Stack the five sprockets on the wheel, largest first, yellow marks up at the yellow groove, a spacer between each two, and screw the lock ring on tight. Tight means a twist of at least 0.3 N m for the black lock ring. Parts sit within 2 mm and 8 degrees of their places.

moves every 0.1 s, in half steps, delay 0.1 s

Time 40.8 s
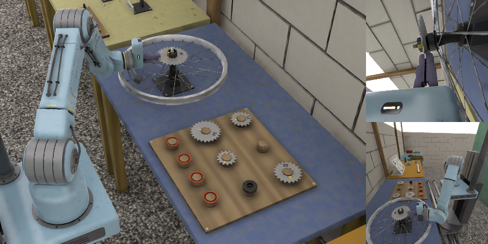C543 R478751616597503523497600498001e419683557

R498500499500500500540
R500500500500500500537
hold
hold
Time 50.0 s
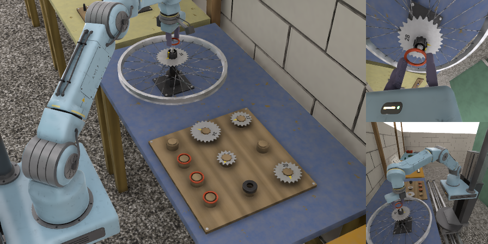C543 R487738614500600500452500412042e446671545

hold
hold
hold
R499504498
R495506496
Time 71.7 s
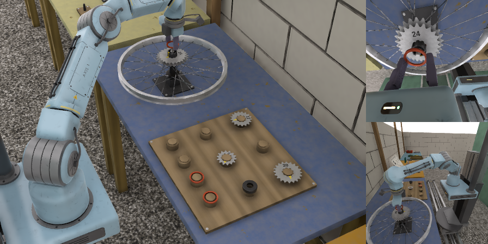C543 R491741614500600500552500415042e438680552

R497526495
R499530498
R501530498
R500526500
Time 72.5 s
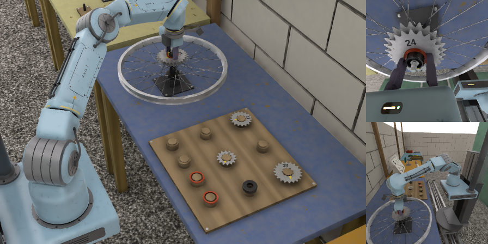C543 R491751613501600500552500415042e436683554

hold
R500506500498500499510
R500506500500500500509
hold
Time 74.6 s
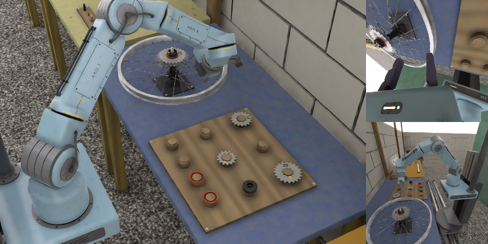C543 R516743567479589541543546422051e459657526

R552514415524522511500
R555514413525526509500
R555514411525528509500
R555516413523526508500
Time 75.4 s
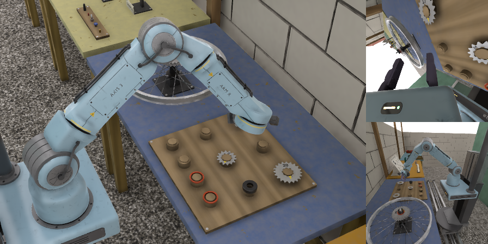C543 R540750528491567574508575434051e485661501

R560528410502528499500
R560532410500528500500
R559536412500528500500
R559538412500528500500
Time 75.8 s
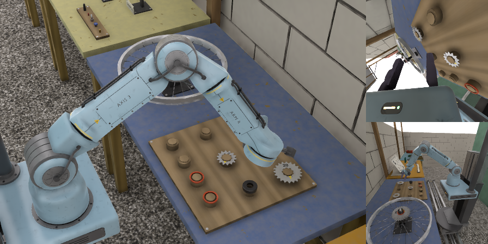C543 R553756509507564576494577436051e494666491

R557540418500524500500
R555544428500522500500e536548466
R547544442500516500500
R534538458498510499500
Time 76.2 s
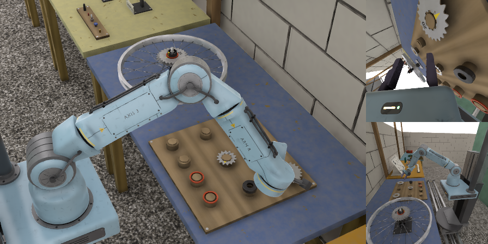C543 R565765491521564574482577438051e502676481

R525528469
R515516483501502498500
R508508494
R502504499
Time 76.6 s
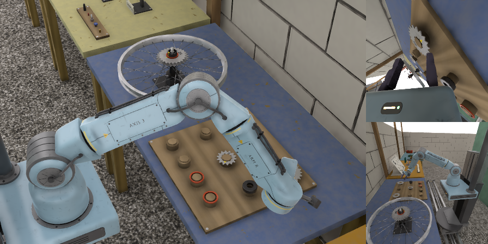C543 R571771484524564573480577439051e507683477

hold
hold
R499504504500500500476
R501510511
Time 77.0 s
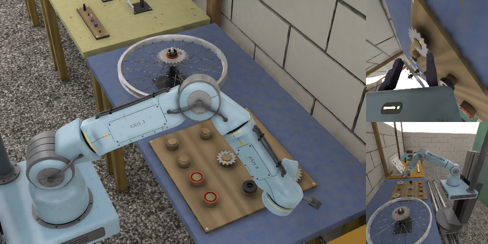C543 R571772483525564573480577439051e507683476

R503520519
R503526526498500501500
R503526528
R504520524
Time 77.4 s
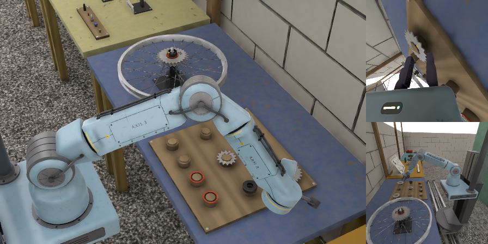C543 R572777489524565572479576438027e508687480

R504512516
R504508509
hold
hold
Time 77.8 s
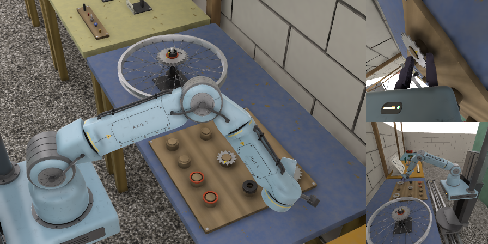C543 R573779491524565572479576438027e508689481

hold
R500500500500500500473
hold
hold
hold
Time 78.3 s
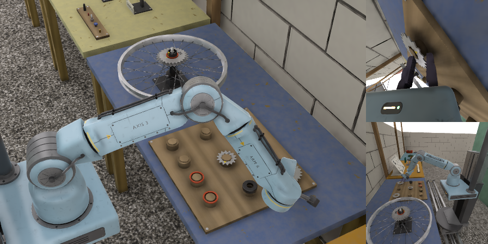C543 R573779491524565572479576438019e508688481

R500502500500500500500
hold
hold
R500508500498500501500
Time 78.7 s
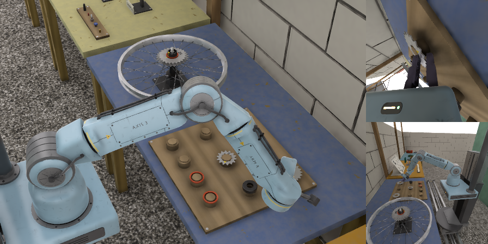C543 R573777491525563573480577440013e508688480

R500506500502500501500
R499502502509500498500
R501496502516500496500
R501490504522500494500
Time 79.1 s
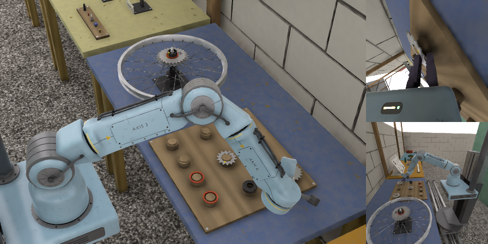C543 R573776491526557578483582445010e509688476

R501484504527500493500
R501476502527500491500
R496464507522502494500
R488450513516506496500
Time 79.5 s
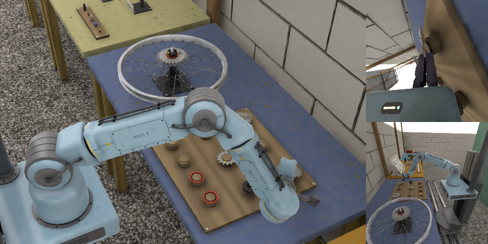C543 R573772493529540587489592462001e510689469

R478436534509510496500
R467434551507516498500
R456438565505520497500e455422552
R447444573505524497500e451426559
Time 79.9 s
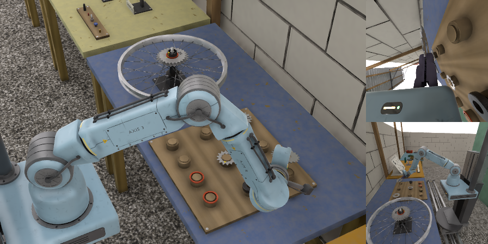C543 R569760499537531588488595471001e505678471

R446456577504524499500e449434557
R445462580504524499500e450444555
R443468582505524497500e447452556
R440470583505524497500
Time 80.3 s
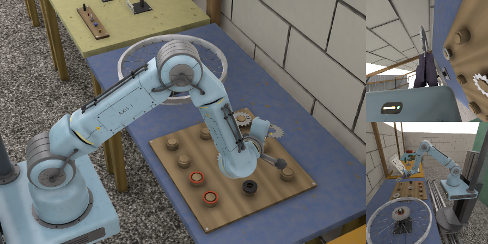C543 R557749516553527580485596477001e494663483

R440472585505524497500
R440474583503524497500
R440476583504524495500
R438478585504524495500
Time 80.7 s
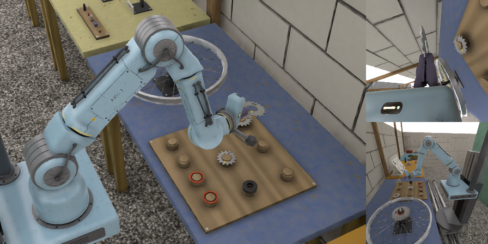C543 R544743534567523570484597483001e482654496

R438480583503526497500
R438480585503526497500
R440482583504526495500
R440484583504526495500
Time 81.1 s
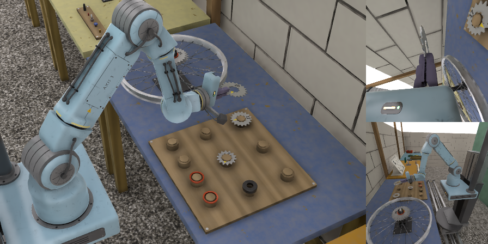C543 R531738553580520557484598488001e468651510

R438484583504526495500
R438486585503524497500
R440488583501524496500
R439488581502526494500
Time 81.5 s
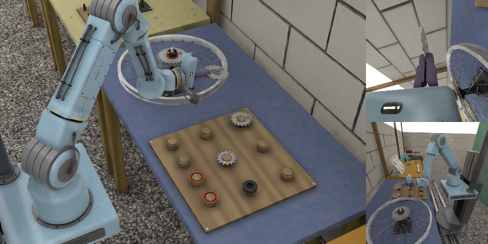C543 R516734574590515540486599494001e450652528

R436488584502526494500e441528557
R436490582502526494500e448534554
R438494583501526496500
R434496584501524496500
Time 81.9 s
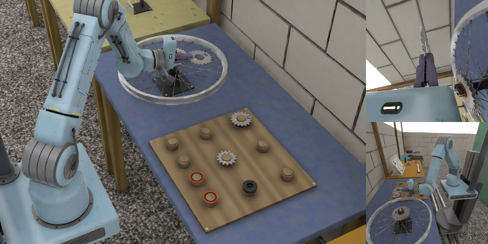C543 R504732590596511524490599497001e440657537

R437498580502522494500
R437502580502522494500
R443508574501518496500
R452514564501512498500
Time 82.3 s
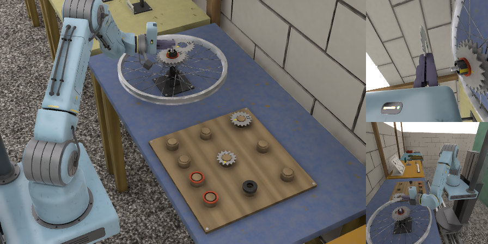C543 R490732608599507507493600499001e429669549

R467518545
R480520528
R490518514
R498512506500500500500
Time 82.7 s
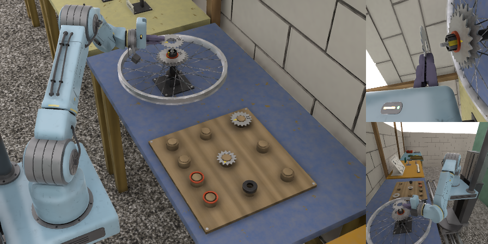C543 R482735618600506502494600500001e423680555

R502508501
hold
hold
hold
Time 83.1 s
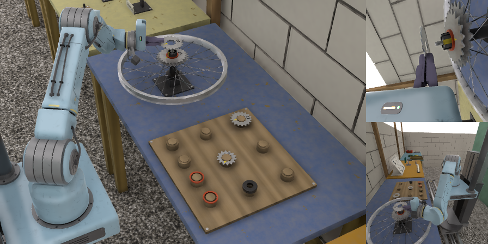C543 R482737619600506502494600500001e423682556

R500504500
R502510499499500498500
R504520499
R504526499499500498500
R502530499498500499500
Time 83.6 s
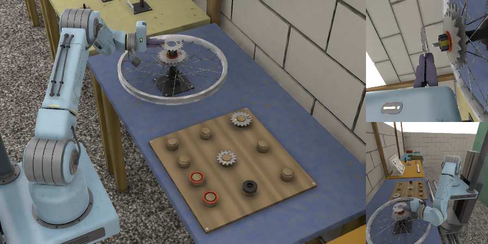C543 R482739619600505502495600499001e423683557

R502530501498500499500
R500526500
R500522500
R500514500
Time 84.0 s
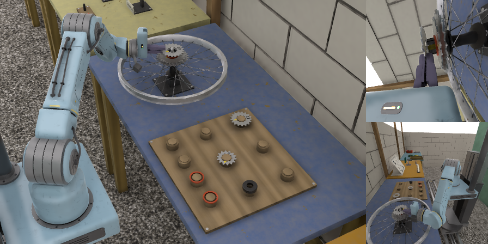C543 R482746619600505502495600498001e423688558

R500508500
R500504500
hold
hold
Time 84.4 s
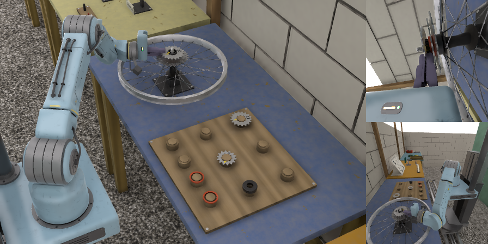C543 R482748619600505502495600498001e423690559

R500500500500500500540
R500500500500500500540
R500500500500500500540
R500500500500500500540
R500500500500500500530
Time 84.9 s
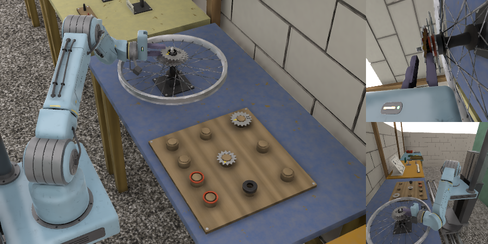C543 R482748619600505502495600498024e423690559

hold
hold
hold
R496500499
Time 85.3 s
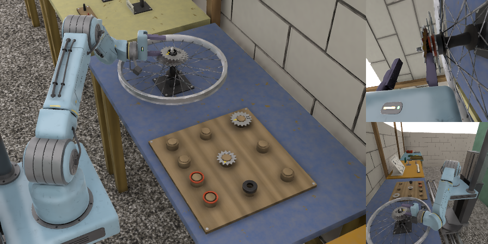C543 R482748619600505502495600498054e423690559

R490498499
R482494497
R477488492499498502500
R477482479500494508500e501452482
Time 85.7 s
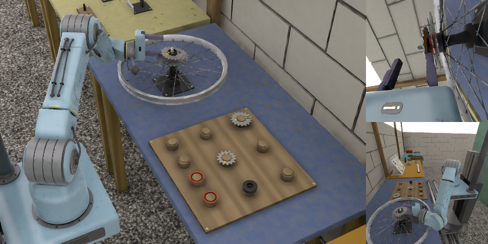C543 R480747619600505502495600498054e422689559

R483476462500490515500
R499478444499486520500
R511484428497482526500
R518490418496480530500
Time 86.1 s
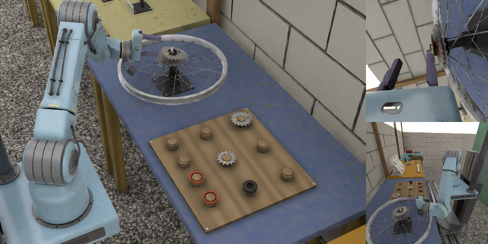C543 R478743607597520512480598496054e426669549

R522494413494480531500
R522498413492478531500
R522500411492478531500
R521504408492480531500
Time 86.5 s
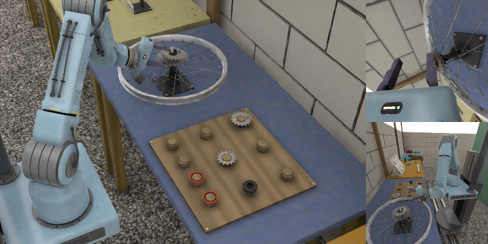C543 R482742590588540524462592487054e434654536

R520506412490480530500
R520508410488478530500e547450409
R523508409488478530500
R523510409486478529500
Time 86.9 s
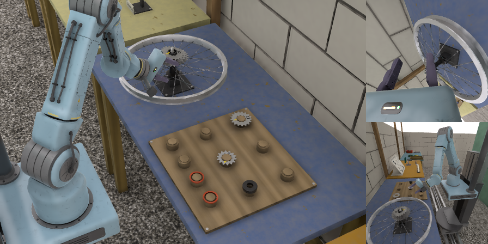C543 R487744567570563534444578471054e446639512

R520512410484478527500
R519514408484478527500
R520514410482478526500
R521516408481478526500
